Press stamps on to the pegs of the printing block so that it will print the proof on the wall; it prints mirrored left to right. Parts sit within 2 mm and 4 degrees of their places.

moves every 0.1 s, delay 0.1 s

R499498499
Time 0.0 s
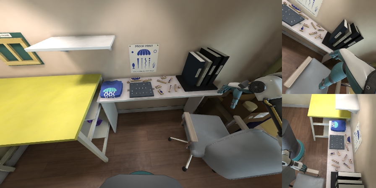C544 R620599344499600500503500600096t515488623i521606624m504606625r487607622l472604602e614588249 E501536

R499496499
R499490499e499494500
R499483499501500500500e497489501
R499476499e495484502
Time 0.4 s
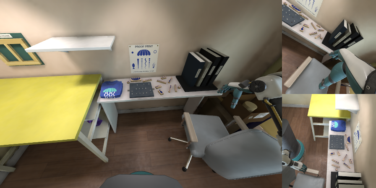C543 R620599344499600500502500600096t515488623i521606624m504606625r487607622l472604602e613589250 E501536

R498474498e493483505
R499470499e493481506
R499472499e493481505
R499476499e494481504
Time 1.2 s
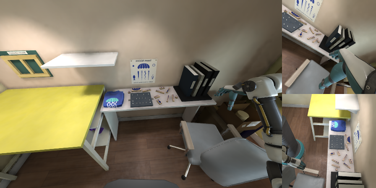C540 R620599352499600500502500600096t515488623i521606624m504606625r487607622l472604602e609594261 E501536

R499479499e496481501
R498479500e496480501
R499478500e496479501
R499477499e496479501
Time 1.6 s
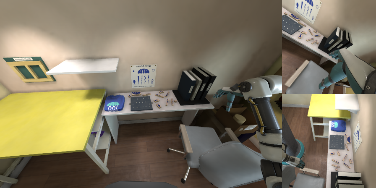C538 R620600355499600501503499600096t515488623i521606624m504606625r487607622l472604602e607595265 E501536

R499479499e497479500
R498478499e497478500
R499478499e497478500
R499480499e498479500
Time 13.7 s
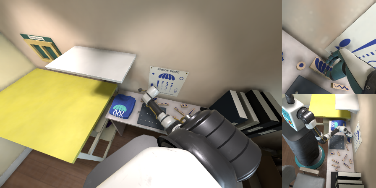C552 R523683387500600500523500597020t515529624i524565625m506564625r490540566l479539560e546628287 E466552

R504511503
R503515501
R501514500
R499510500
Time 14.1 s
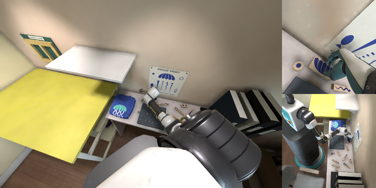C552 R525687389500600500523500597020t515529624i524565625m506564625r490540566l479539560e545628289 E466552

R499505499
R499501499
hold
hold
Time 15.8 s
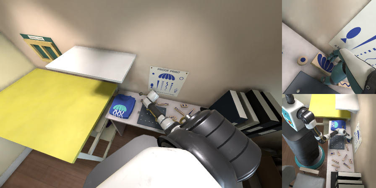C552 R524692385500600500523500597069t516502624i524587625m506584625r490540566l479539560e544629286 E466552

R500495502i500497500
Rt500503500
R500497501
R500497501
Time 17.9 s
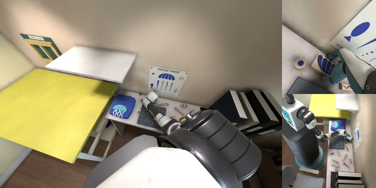C552 R524697388500600500528500596054t515511624i524580625m506579626r490540566l479539560e540628290 E466552

R500498499t501518498i499492500m500492498l501500497
R500495499t501519498i500490499m500490498r500500497l501501497
R500492499t501518498r500500497l501500497
R500485500l500500498
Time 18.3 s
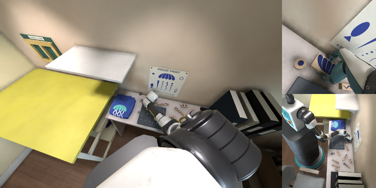C552 R525697388500600500528500596052t515513624i524580626m506580625r490540563l479539557e541628289 E466552

R499479499500499500500i499491499r500500497l500500498
R499477495500493499500
R499480490500485499500r500500497l500501498
R500485488500480500500
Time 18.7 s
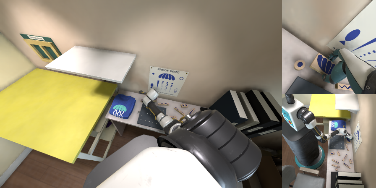C552 R524690388500600500525500597052t515513624i524579625m506579625r491540560l479540554e544628288 E466552

R500490488500479500500
R499495488500479500500m500491498r499501498l500501498
R499498488500479500500
R499498488500479500500
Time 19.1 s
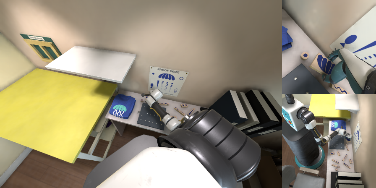C552 R524687383501600500497500600052t515513624i524579625m506579625r490540558l479541552e553627284 E466552

R499498489500480500500r500502499
R499498489499480500500
R499499489499480500500
R499498489500479500500
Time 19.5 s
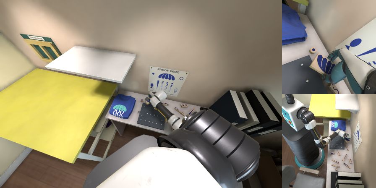C552 R524687379501600500469500595052t515513624i524579625m507579625r490542556l478541551e561625282 E466552

R499499489500480501500
R500498490500479501500
R500498490499480500500
R500498491500480500500
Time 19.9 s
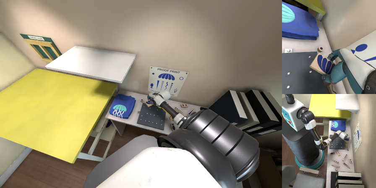C552 R524687375500600500443500582052t515513624i524579625m507579625r490543556l478541551e568622283 E466552

R499498491500479500500
R499499491500479500500
R499498492499480500500
R500498492499480500500
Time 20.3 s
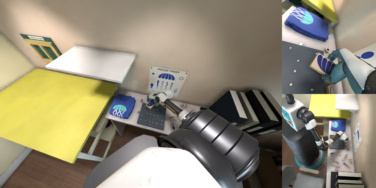C552 R524687371500600500422500562052t515513624i524579625m507579625r490543556l478541551e573618285 E466552

R500498492500479500500
R501499493500479500500
R500499493500480500500
R500498493500480500500
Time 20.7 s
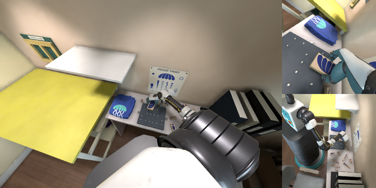C552 R524687368500600500407500537052t515513624i524579625m507579625r490543556l478541551e575615290 E466552

R500498493500480500500
R501498494499479500500
R501498495499479500500
R500498495500479500500
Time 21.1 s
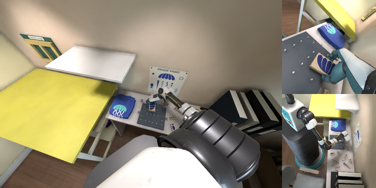C552 R525687365500600500400500510052t515513624i524579625m507579625r490543556l478541551e573614294 E466552

R500499494500480499500
R501499495500480499500
R501498495500480500500
R501498496500480500500
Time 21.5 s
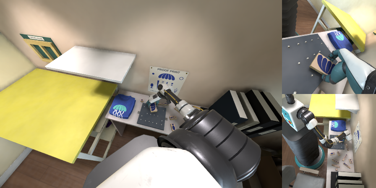C552 R525687363500600500402500481052t515513624i524579625m507579625r490543556l478541551e569615298 E466552

R501498496499479500500
R501498497499479499500
R501498497500480499500
R501498497500480500500
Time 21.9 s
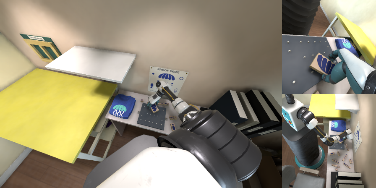C552 R526687362500600500411500454052t515513624i524579625m507579625r490543556l478541551e562615303 E466552

R502498497500480500500
R502498497500479500500
R501498497500480499500
R501498497500480499500
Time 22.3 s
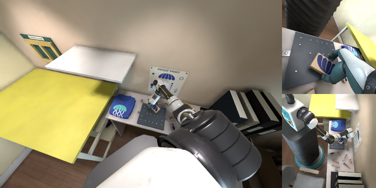C552 R527687361500600500428500431052t515513624i524579625m507579625r490543556l478541551e555616306 E466552

R501498497500480500500
R502499498500480500500
R502499498500479499500
R502501498500479499500
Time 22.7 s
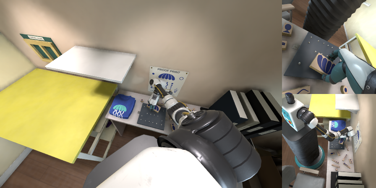C552 R527687361500600500450500413052t515513624i524579625m507579625r490543556l478541551e548616309 E466552

R502502497500481500500
R501503498500488500500
R500502499
R500502499
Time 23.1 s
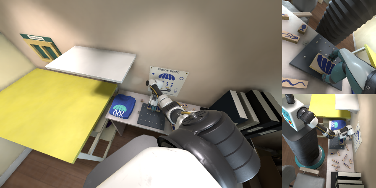C552 R528688360500600500473500404052t515513624i524579625m507579625r490543556l478541551e541616311 E466552

hold
hold
hold
R499499497500500498500
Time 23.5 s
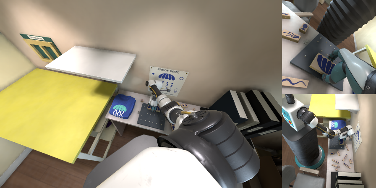C552 R528689360500600500474500403052t515513624i524579625m507579625r490543556l478541551e540616311 E466552

R498501496499499497500
R498503497
R499503499
R500503498m499492499
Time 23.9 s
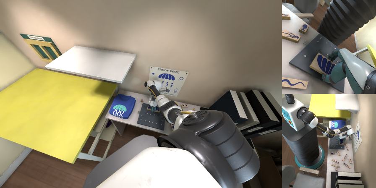C552 R528691360503600499475500403052t515513624i524579625m507579625r490543556l478541551e538616312 E466552

R500504498
R499506498
R498508498
R498505498
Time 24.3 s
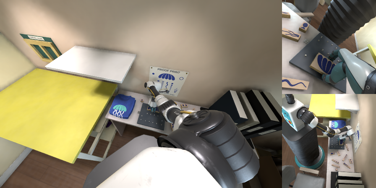C552 R528693359503600499475500403052t515513624i524579625m506579625r490543556l478541551e536615312 E466552

R499504498
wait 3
R500502499t500509499i500495500m500496500
R500500499t500499500i500499500m500499500
R500499499t500498500i500502500m500502500
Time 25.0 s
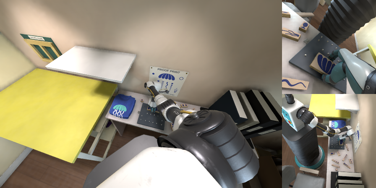C552 R528693360502600499475500403052t515512624i524579625m506579625r490543556l478541551e535615314 E466552

R501498499t500496500i500504500m500504500
R501497499t500496500i500506500m500506500r500499502l500499501
R500494499m500506501r500497503l500498505
R499487498t500499500r500498506
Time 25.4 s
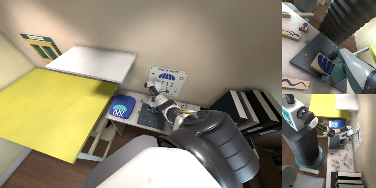C552 R528693359503600499475500403061t515508624i524584626m506584625r490542557l478541551e536615313 E466552

R499481498t500507500i500494500m500494500r500499508l501499507
R497482499500504500500t500503500i500499500m500499500
R494486501500508500500t500508500i500497500m500496500r500500503l501500502
R489489503500514500500t499504500i500495500m500495500r500500502l500500501
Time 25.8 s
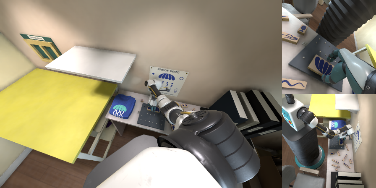C552 R527687360503600499472500404057t516511624i524583626m506583625r490540565l479539559e539616311 E466552

R485490503500518500500t499504500i500495500m500495500r500500501
R482493504501520501500t500504500i500495500m500495500
R483496504501520501500i500495500m500495500
R484498504500520501500t500504500
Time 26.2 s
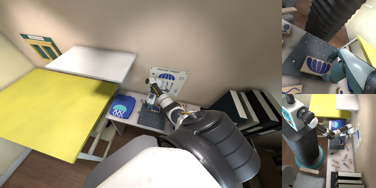C552 R521685361502600499449500414046t515517624i524577626m506577625r490540566l479539559e542616310 E466552

R484498505500520500500t500505499i499496499m500497499r500500499
R484498505501520500500t500501500i500499500m500499500r499500500
R485498506501520500500r499500500
R486499506501521501500r500500501
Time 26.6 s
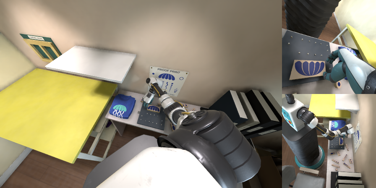C552 R515685364502600499427501431038t515520624i524573625m506574625r490540566l478539559e544617309 E466552

R487498507501520501500
R488498507501520501500
R489498508501520500500
R490499509500521500500
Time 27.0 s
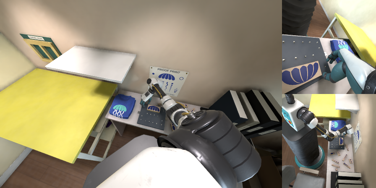C552 R510685367501600499411500455040t515519624i524574626m506574625r490540566l478539559e547617307 E466552

R490499509501520500500
R491498510501520501500
R492498510501520501500
R493498511501521500500
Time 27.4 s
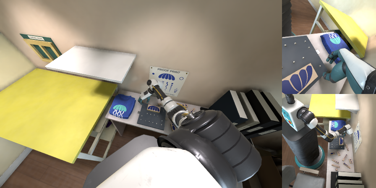C552 R506685372500600499402500481040t515519624i524574626m506574625r490540566l478539559e549619305 E466552

R494499511501520500500
R494498512501520500500
R495499512500520500500
R495498513501520500500
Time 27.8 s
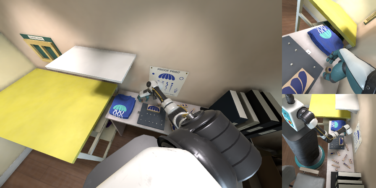C552 R504685377500600499401500510040t515519624i524574626m506574625r490540566l478539559e550620303 E466552

R496498513501520500500
R496498513501520500500
R496500513501520500500
R497506511501516499500
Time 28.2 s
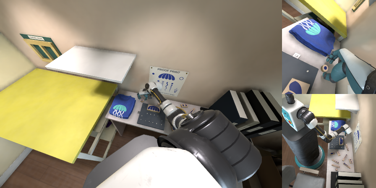C552 R502685382500600499407500537040t515519624i524574626m506574625r490540566l478539559e548621301 E466552

R498511507501511499500
R499512503500506500500
R500509501
R500505499
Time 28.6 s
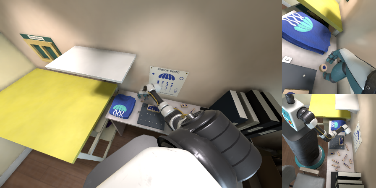C552 R502689385500600499414500550040t515519624i524574626m506574625r490540566l478539559e545622300 E466552

hold
hold
hold
R499507499501500500500
R499514499t500505500i500494500m500495500
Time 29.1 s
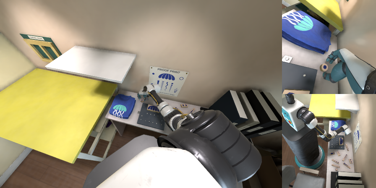C552 R502690385500600499414500550040t515519624i524574626m506574625r490540566l478539559e544622301 E466552

R500515499
R500509500t500505500i500494500m500495500
R500504499t500504500i500494500m500495500
Rt500504500i500494500m500495500
